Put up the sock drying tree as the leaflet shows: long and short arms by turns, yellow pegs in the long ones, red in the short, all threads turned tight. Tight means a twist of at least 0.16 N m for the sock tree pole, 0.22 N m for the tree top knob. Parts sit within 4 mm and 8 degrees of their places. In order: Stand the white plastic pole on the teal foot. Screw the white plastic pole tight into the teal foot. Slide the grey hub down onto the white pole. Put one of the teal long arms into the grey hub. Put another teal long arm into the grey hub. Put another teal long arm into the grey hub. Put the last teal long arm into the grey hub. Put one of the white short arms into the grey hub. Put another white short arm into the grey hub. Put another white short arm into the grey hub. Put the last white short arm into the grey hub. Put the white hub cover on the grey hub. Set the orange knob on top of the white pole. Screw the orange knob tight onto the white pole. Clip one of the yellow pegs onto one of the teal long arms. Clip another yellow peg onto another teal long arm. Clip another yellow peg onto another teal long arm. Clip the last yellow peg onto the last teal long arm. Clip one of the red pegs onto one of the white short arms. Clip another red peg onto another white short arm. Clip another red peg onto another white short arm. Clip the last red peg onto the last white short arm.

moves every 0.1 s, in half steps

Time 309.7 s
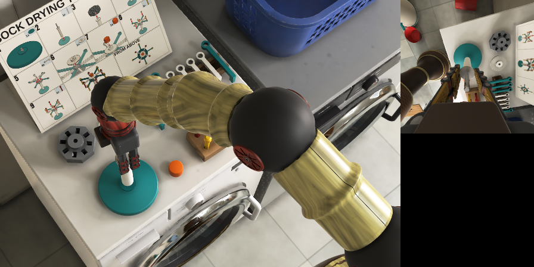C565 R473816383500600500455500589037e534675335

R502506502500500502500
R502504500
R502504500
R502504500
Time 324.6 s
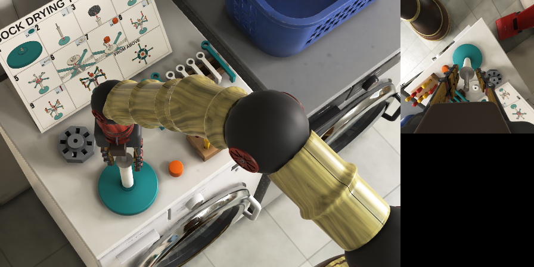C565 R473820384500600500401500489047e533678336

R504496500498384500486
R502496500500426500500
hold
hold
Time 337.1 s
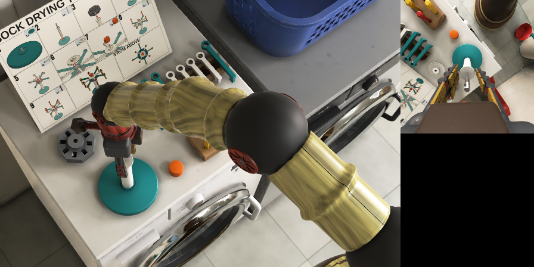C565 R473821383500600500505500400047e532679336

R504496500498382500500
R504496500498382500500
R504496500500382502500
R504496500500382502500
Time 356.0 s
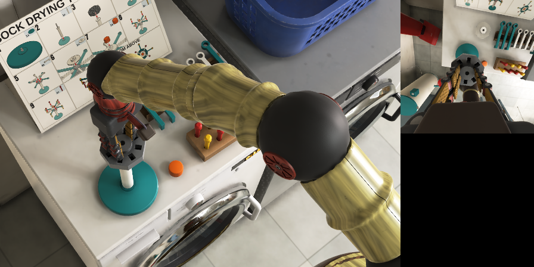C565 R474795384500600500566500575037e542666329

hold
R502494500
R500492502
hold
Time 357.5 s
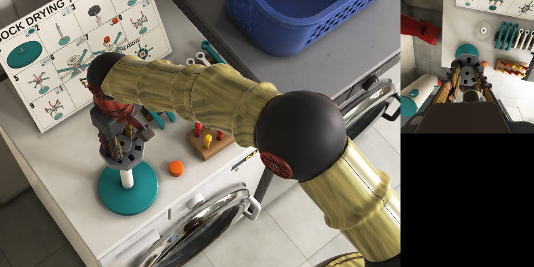C565 R473796384500600500566500575037e541667329

hold
hold
R504496500
R504498500
R504514500
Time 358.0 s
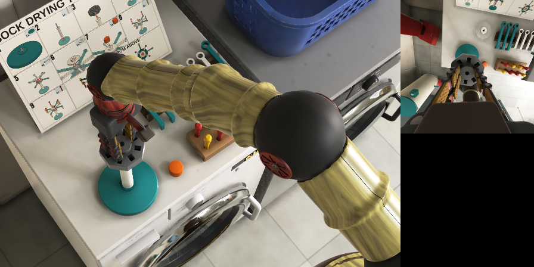C565 R473797384500600500566500575037e541667330

R504536500
R504554500
R504558500
R504546500
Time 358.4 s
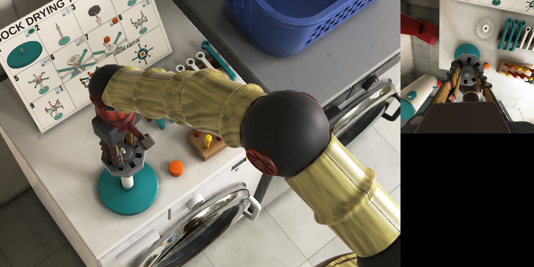C565 R473809384500600500566500575037e537672332

R504528500500500500513
R504510500
hold
hold
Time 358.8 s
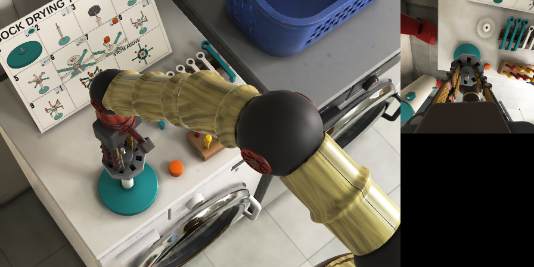C565 R473811384500600500566500575037e536674334

hold
hold
hold
hold
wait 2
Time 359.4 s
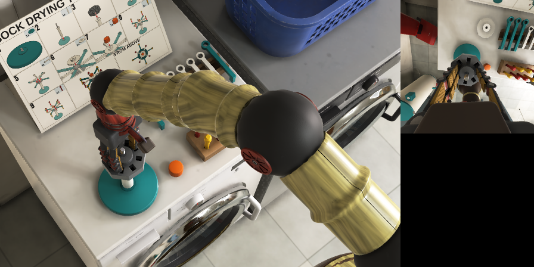C565 R473811384500600500566500575050e536674334

R504476498500500500490
R504454500500500500490
R502428502502500502471
R506418506
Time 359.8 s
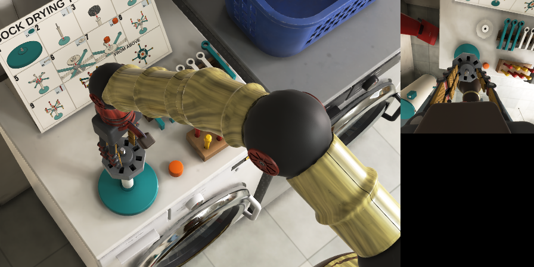C565 R473804384500600500566500575050e539670331

R510428527500502500500
R516458551498506498500
R524504580498510498500
R527540596500512500500
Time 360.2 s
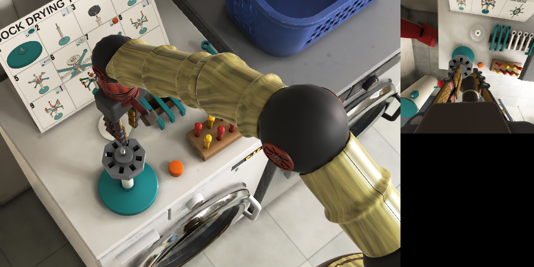C565 R476795394500600500569500573027e541669335

R531568596500510500500
R530580588500510500500
R527590576502510500500
R523596570502508502500
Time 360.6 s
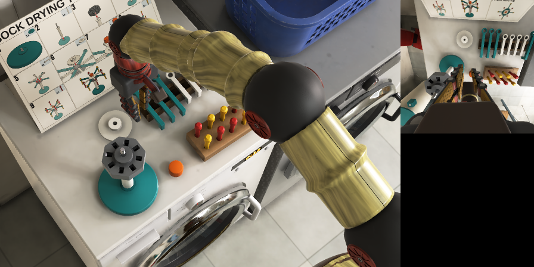C565 R481811413500600499574501567021e539682349

R522602564502508502500
R522606562504508500500
R520606558504506500500
R516602553504506502500
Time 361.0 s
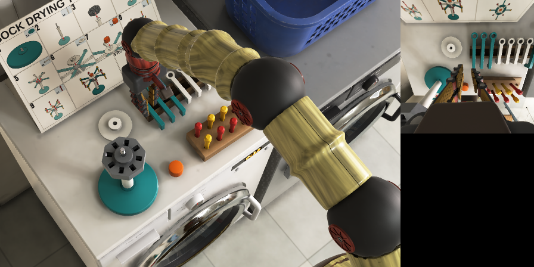C565 R484830425501600499577500563021e537700361

R513584539502504502500
R512564525502502500500
R505540512
R502524504
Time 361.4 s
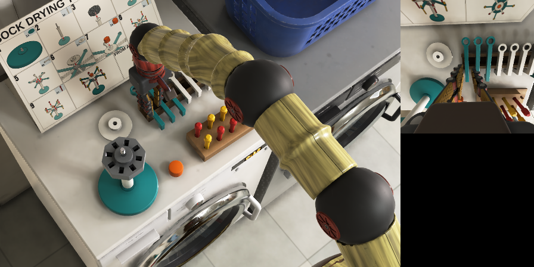C565 R487848433500600499579501561021e536713367

R500508500
R502500498502502500500
hold
hold
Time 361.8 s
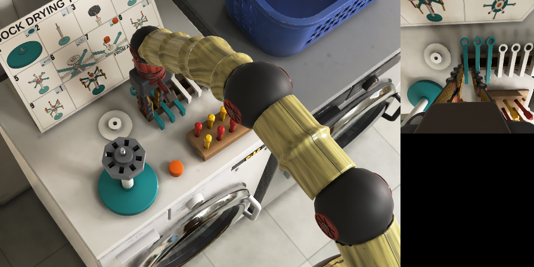C565 R487850433500600500579500561021e536714367

hold
hold
R498496496
R496496494
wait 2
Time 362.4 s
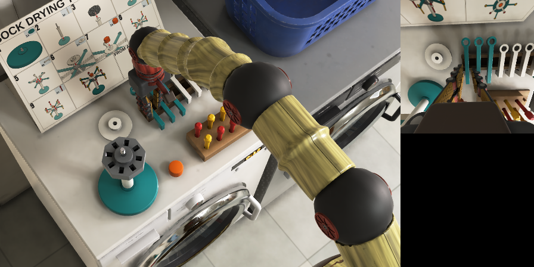C565 R486850433500600500579500561021e535714367

hold
R502510498
R502524496
R502528496
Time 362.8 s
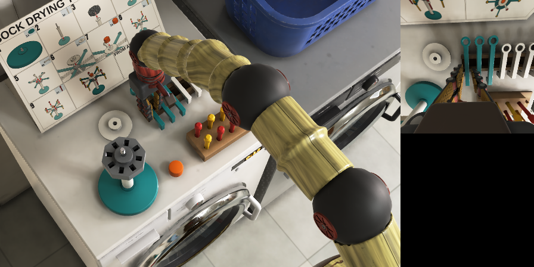C565 R487854433500600500579500561021e535716368

R500520498
R500508498
R500500494500500502500
R500494496
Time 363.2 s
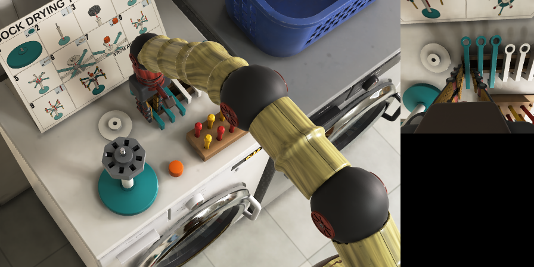C565 R486856433499600500579501561021e535718368

R502496496500500500479
hold
hold
hold
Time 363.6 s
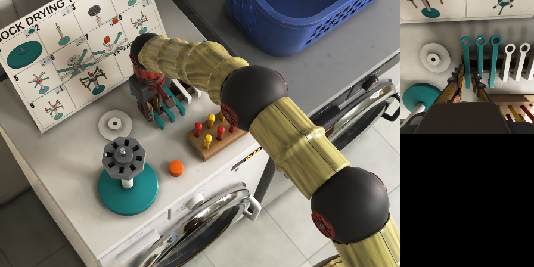C565 R486856433500600500579500561013e535718368

hold
hold
hold
hold
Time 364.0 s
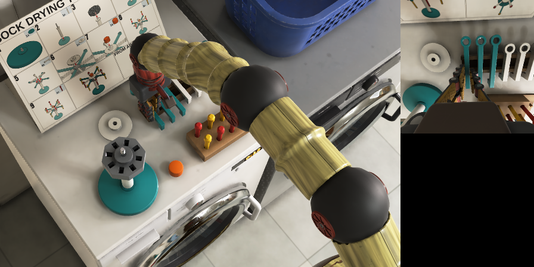C565 R486856433500600500579500561011e535718368

hold
hold
R500472498
R500444498
